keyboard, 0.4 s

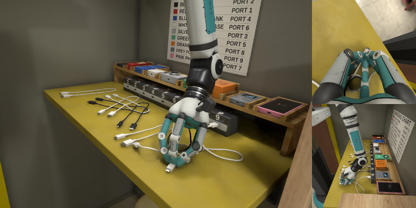R 59 286 426, -31 77 -56, -71 21 67, 6, tips 0 -12 145, 9 -3 144, 7 10 145, -2 9 143, -7 -6 144. Base. Camera 300, 2 34 94, 100 -5 0

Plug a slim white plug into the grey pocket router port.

> r5 x6
